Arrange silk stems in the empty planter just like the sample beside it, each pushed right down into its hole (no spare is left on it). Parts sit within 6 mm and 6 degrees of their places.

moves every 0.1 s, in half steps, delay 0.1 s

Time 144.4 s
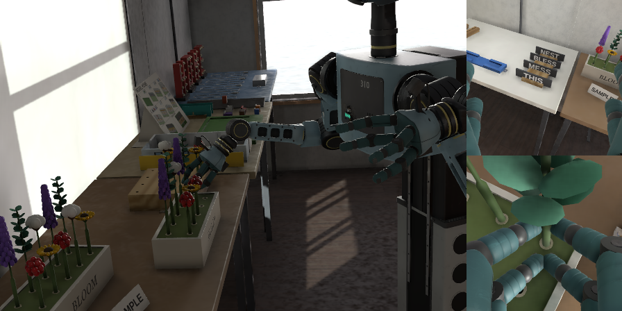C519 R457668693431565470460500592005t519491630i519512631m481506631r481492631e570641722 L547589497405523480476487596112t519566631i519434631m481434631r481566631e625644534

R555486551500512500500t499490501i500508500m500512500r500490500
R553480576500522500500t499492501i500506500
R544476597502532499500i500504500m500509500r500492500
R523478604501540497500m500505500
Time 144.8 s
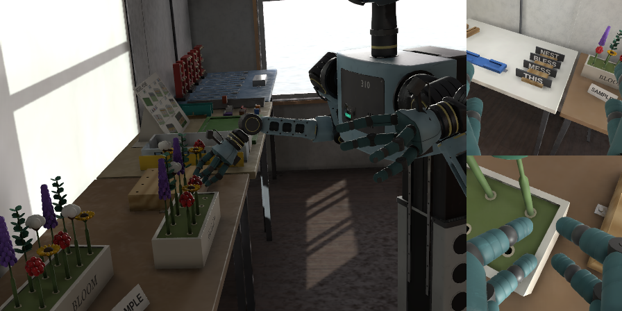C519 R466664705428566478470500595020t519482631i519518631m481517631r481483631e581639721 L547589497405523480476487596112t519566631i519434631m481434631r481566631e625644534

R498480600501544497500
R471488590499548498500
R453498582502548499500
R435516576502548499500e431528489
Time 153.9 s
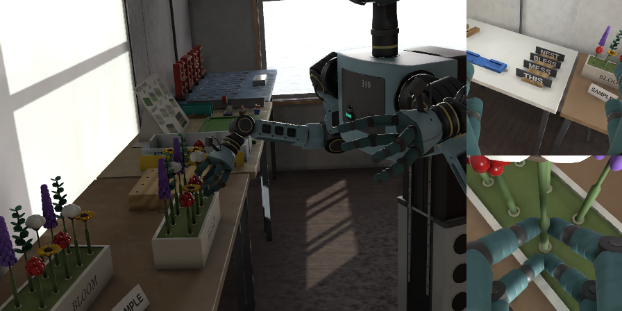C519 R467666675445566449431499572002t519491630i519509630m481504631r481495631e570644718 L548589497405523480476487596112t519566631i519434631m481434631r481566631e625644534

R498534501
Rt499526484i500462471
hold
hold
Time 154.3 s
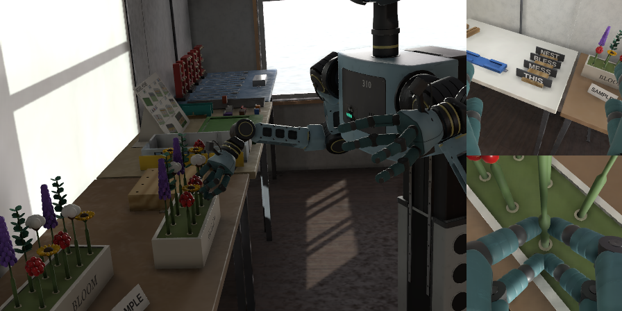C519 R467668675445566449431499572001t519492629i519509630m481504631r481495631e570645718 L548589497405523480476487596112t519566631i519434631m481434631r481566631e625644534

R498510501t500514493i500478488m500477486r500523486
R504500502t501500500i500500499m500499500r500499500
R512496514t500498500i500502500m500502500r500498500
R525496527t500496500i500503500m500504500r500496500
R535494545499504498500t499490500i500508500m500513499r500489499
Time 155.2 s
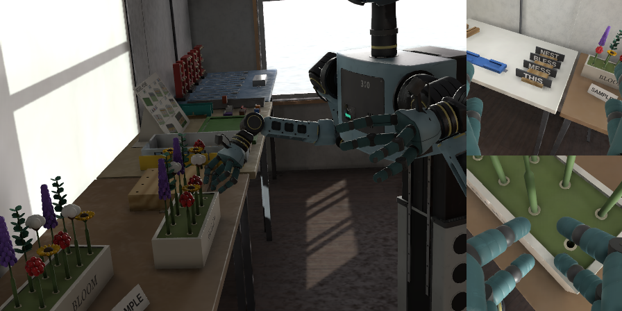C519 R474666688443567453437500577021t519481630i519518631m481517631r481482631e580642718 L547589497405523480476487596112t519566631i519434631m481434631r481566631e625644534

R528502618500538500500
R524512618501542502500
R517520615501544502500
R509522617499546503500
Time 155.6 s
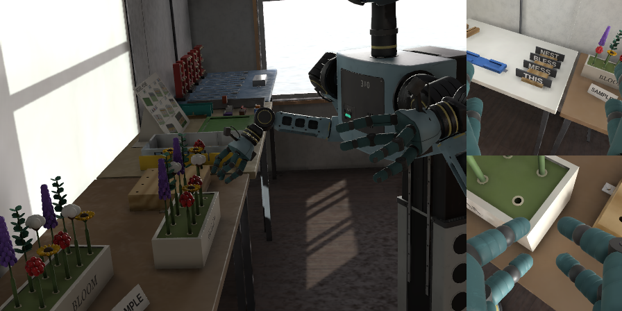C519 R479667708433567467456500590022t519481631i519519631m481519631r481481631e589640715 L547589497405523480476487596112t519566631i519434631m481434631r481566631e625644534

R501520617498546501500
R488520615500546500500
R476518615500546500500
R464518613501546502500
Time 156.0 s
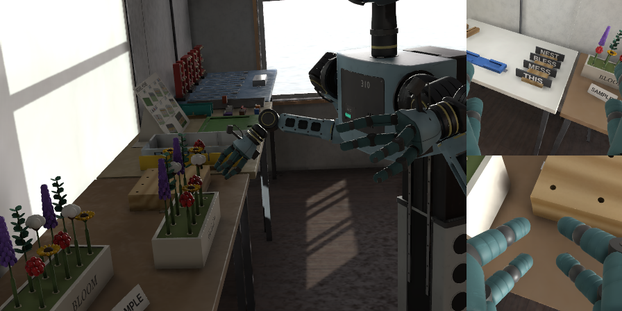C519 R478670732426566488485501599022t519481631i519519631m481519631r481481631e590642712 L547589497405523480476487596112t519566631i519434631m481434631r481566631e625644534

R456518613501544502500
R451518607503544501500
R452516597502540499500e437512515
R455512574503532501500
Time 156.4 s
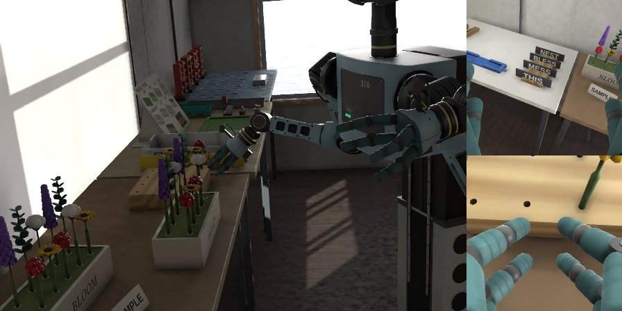C519 R469674751425566507510501599022t519481631i519519631m481519631r481481631e579645714 L547589497405523480476487596112t519566631i519434631m481434631r481566631e625644534

R460506551501520502500
R460502530
R461500516
R472500507502502499500
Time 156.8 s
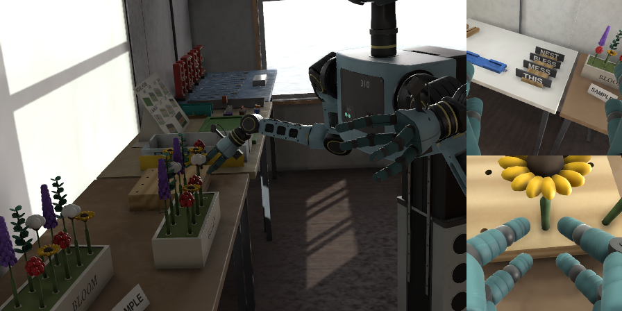C519 R462675758426565514519500598022t519481631i519519631m481519631r481481631e571645716 L547589497405523480476487596112t519566631i519434631m481434631r481566631e625644534

hold
hold
hold
hold
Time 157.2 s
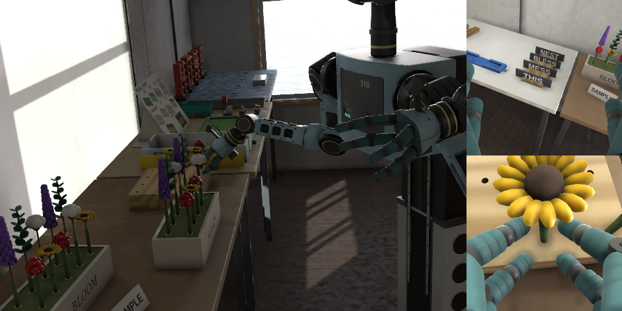C519 R460675759426566515519500598022t519481631i519519631m481519631r481481631e569645717 L547589497405523480476487596112t519566631i519434631m481434631r481566631e625644534

hold
hold
R501500497
hold
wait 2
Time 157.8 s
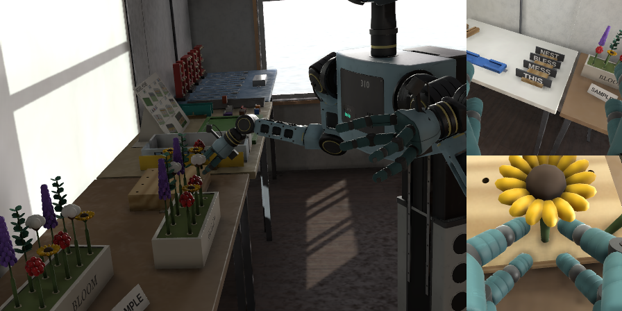C519 R460675758426566515519500598022t519481631i519519631m481519631r481481631e570645717 L547589497405523480476487596112t519566631i519434631m481434631r481566631e625643534

R497500502t500504501i500495500m500495500r500505500
R494500501
R494498501t500504500i500494500m500495500r500505500
Rt500506500i500494500m500495500r500505500
Rt500506500i500495500m500495500r500505500
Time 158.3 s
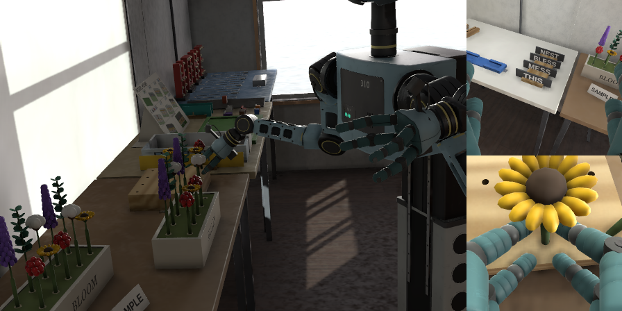C519 R460675759426566515519500598013t519485631i519514631m481514631r481486631e569645717 L547589497405523480476487596112t519566631i519434631m481434631r481566631e625644534

Rt500505500i500494500m500495500r500505500
Rt500506500i500499500m500495500r500505500
Rt500500499m500495500r500505500
Rt500500499m500495500r500505500
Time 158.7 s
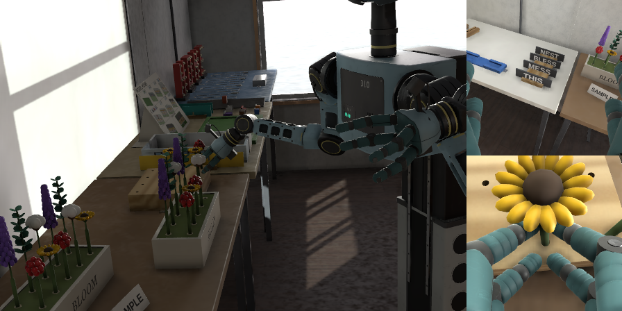C519 R459675759426566515519500598006t519490632i519512632m481509631r481491631e569645717 L547589497405523480476487596112t519566631i519434631m481434631r481566631e625644534

Rt500507497i500486495m500492496r500508496
Rt500514494i500478489m500484490r500516490
Rt500519491i500472484m500477485r500523485
hold
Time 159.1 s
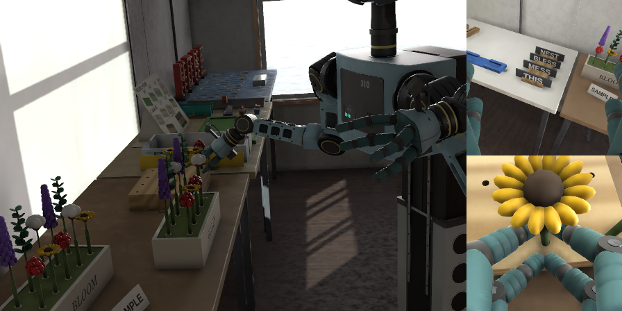C519 R459675759426566515519500598003t519491631i519510632m481505630r481495630e569645717 L547589497405523480476487596112t519566631i519434631m481434631r481566631e625644534

hold
R500484500r500521487
R500468500
R500454500
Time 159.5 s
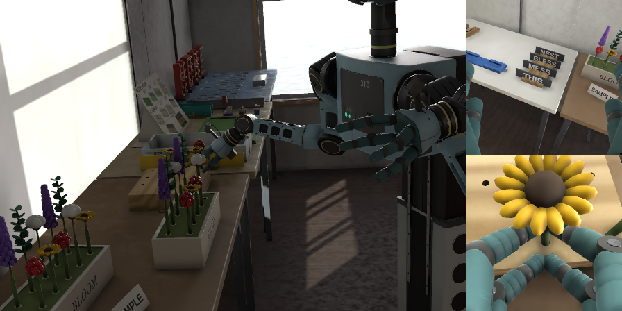C519 R459674759426566515519500598003t519491631i519510631m481505630r481495630e569645717 L547589497405523480476487596112t519566631i519434631m481434631r481566631e625644534

R503450501
R503450501
R502452499
R501452495500498500500
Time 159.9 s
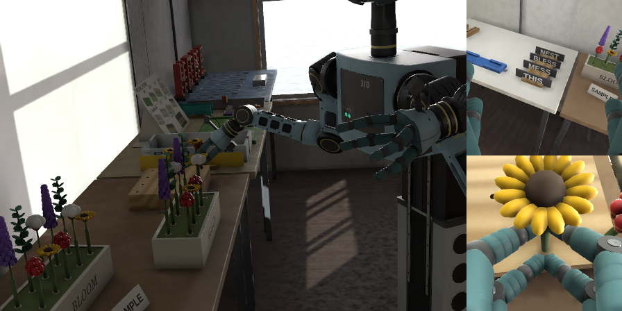C519 R460666759426566515519500598003t519491631i519510631m481505630r481495630e568644719 L547589497405523480476487596112t519566631i519434631m481434631r481566631e625644534

R504450486500494500500
R511440466498484501500
R517430446498472501500e518482520
R522422425500462500500e522480522
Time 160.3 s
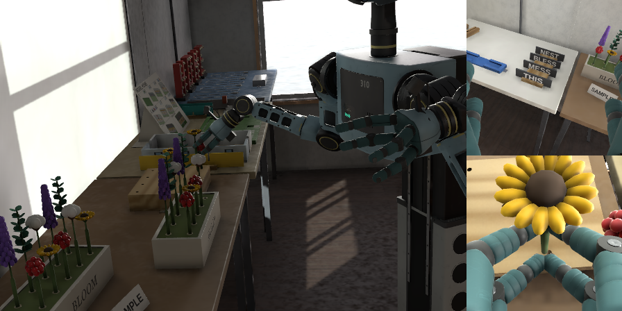C519 R460655755425566510514500599003t519492631i519510631m481505630r481495630e569642721 L547589497405523480476487596112t519566631i519434631m481434631r481566631e625644534

R525422414500458500500e517480522
R524430405500456500500e512484516
R522442402500454500500
R524462401500452500500
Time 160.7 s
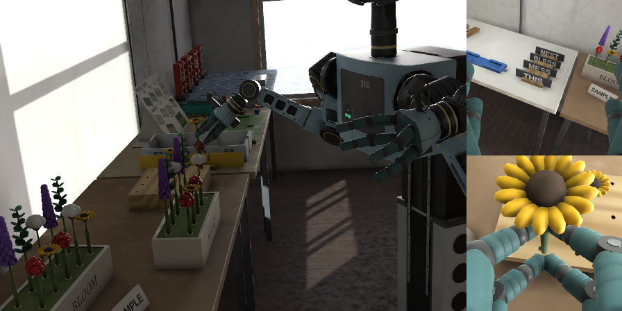C519 R465642740425566492489499599002t519492631i519510631m481505630r481495630e572639725 L547589497405523480476487596112t519566631i519434631m481434631r481566631e625644534

R523480399498452501500
R524500394497452499500
R525512391497454499500
R520526387499454498500
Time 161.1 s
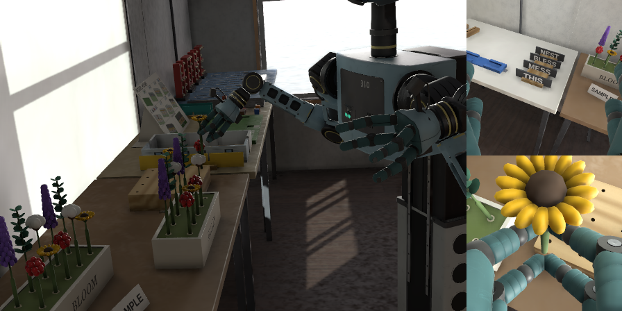C519 R469639721430566472462500593002t519492631i519510631m481505630r481495630e574639724 L547589497405523480476487596112t519566631i519434631m481434631r481566631e625644534

R513538386500454500500
R500552392498456501500
R491562399498462501500
R485560421497472499500
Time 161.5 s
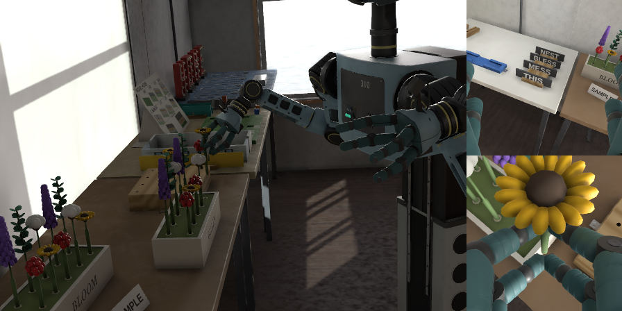C519 R471646701440566454439499579002t519492631i519510631m481505630r481495630e573641722 L547589497405523480476487596112t519566631i519434631m481434631r481566631e625644534

R485550446500482500500
R490532471500490500500
hold
hold
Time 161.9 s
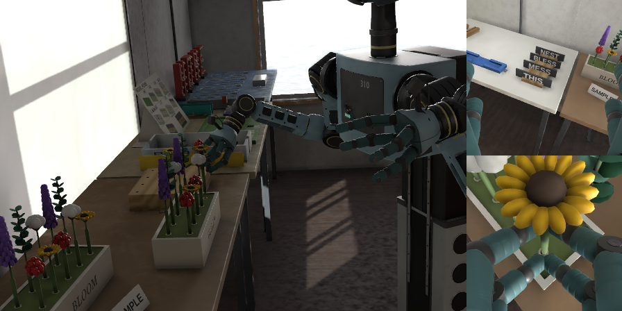C519 R468654692445566448431500572002t519492631i519510631m481505630r481495630e571642721 L547589497405523480476487596112t519566631i519434631m481434631r481566631e625644534

hold
R500502500
R498508501
R498514501t500516492i500473484m500479487
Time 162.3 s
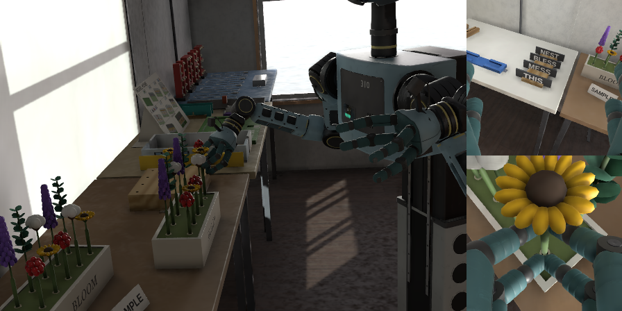C519 R468655692445566448431500572002t519492631i519510631m481505630r481495630e571642721 L547589497405523480476487596112t519566631i519434631m481434631r481566631e625644534

R500516500
R501518502
R501516502
R500512500
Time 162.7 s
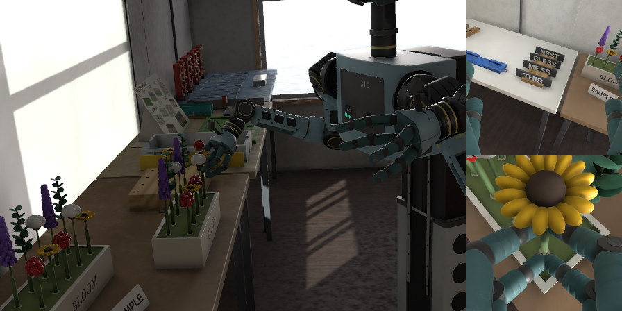C519 R468658692445566448431500572002t519491631i519510631m481505630r481495630e572642721 L547589497405523480476487596112t519566631i519434631m481434631r481566631e625644534

R502506499
hold
hold
hold
R498510501t499523487i500463474m500469478r500531478
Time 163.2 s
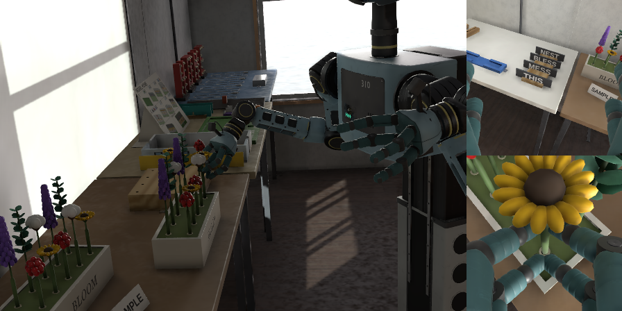C519 R468658692445565448431499572002t519491631i519510631m481505630r481495630e572642720 L547589497405523480476487596112t519566631i519434631m481434631r481566631e625644534

R500516500t499527483i500459467m500465471r500535471
R499524498
R499532498t500527483m500465470
R497538499i500459467r500535471
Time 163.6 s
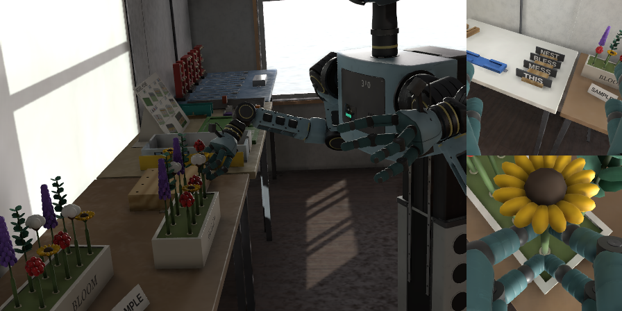C519 R468660691445565448431499572001t519492630i519510631m481505630r481495630e572643720 L548589497405523480476487596112t519566631i519434631m481434631r481566631e625644534

R498544501
R498544501
R498546501
R498544501
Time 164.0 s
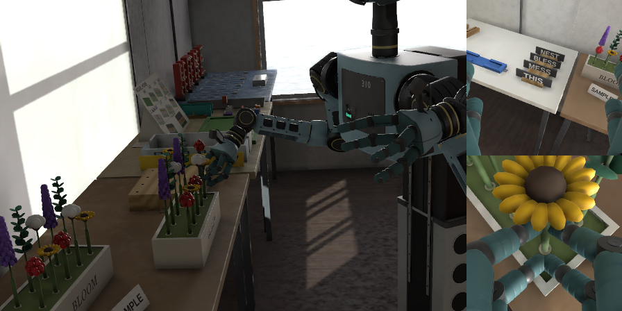C519 R468665691444565448431499572001t519492630i519510631m481505629r481495630e574644718 L548589497405523480476487596112t519566631i519434631m481434631r481566631e625644534

R498542501
R498532501
hold
R498522501
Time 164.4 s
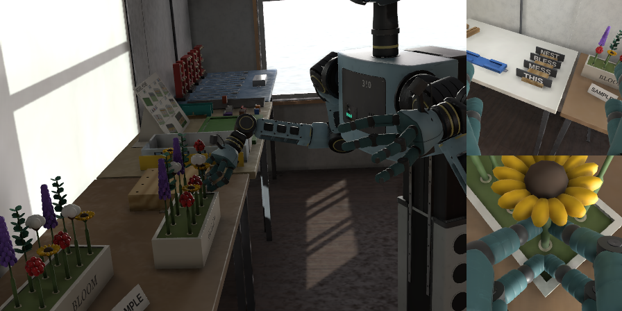C519 R468668691444564448431499572001t520492630i519510631m481505629r481495630e574644717 L548589496405523480476487596112t519566631i519434631m481434631r481566631e625644534

R498522501
hold
R498520501t499521488i500466478m500472480r500528480
R500510500t500508497i500487495m500489495r500511495
R503500501t500499500i500501500m500501500r500499500
R511496512t500497500i500503500m500503500r500497500
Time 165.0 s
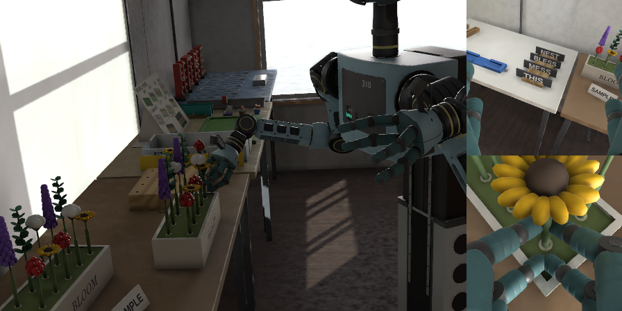C519 R469668691444565448431499572004t520492630i519512632m481506630r481494630e574644717 L548589497405523480476487596112t519566631i519434631m481434631r481566631e625644534

R523496524t500495500i500504500m500505500r500495500
R537488536497500502500t499489500i500508499m500510500r500490500
R546474540492500507500t499491501i500506500m500510501r500490501
R548450544488500511500t499494501m500508501r500492501
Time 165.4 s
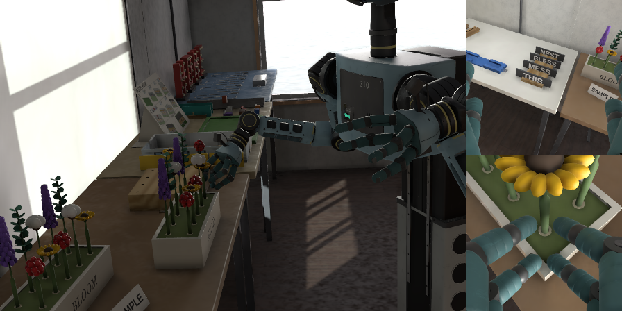C519 R474666697444564447431500572020t520482630i519518631m481514630r481486630e580643717 L547589497405523480476487596112t519566631i519434631m481434631r481566631e625644534

R545428539486498515500i500501500m500505501r500495501
R534406531483498519500t499500500
R525394523481498520500
R517392518480500518500r500499500
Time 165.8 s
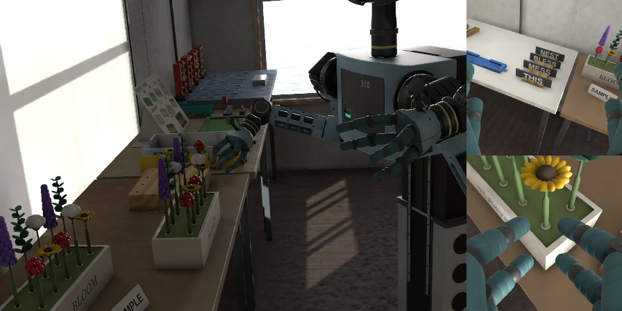C519 R480654702439554442431500572022t519481631i519519632m481518631r481482631e585641716 L547589497405523480476487596112t519566631i519434631m481434631r481566631e625644534

R513396515482500517500
R511414512487500514500
R510436510492500509500e500494507
R506462506
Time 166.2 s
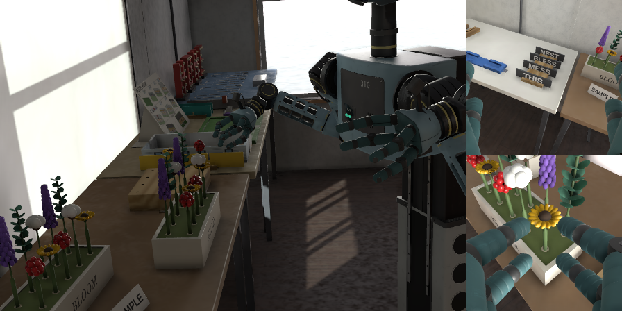C519 R482635705434542437431500572022t518481631i519519631m481519631r481481631e585641716 L547589497405523480476487596112t519566631i519434631m481434631r481566631e625644534

hold
hold
hold
hold
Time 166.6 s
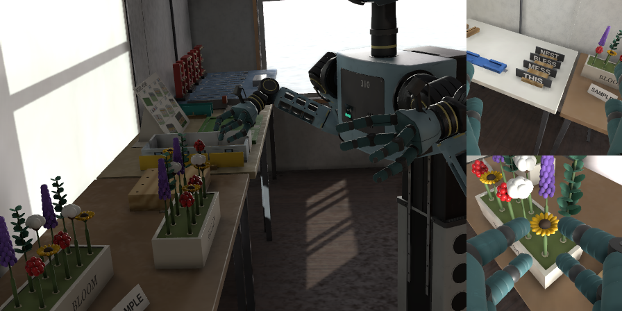C519 R483633705434541437431500572022t518481631i519519631m481519631r481481631e585640717 L547589497405523480476487596112t519566631i519434631m481434631r481566631e625644534

hold
hold
hold
hold
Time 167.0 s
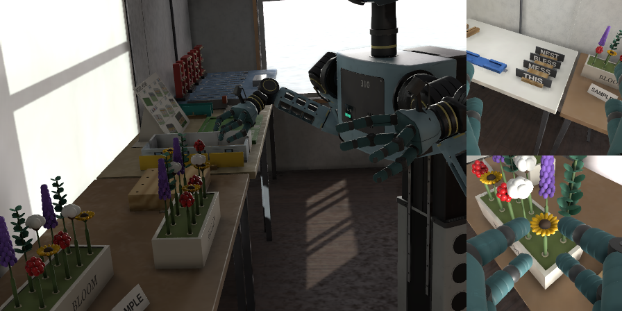C519 R483633705434541437431500572022t518481631i519519631m481519631r481481631e585640717 L547589497405523480476487596112t519566631i519434631m481434631r481566631e625644534

hold
hold
hold
hold
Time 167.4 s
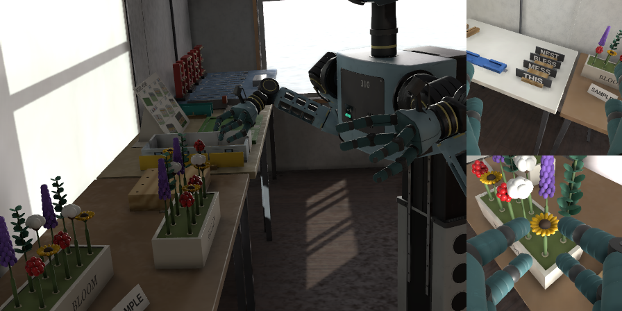C519 R483633705434541437431500572022t518481631i519519631m481519631r481481631e585640717 L547589497405523480476487596112t519566631i519434631m481434631r481566631e625644534

done
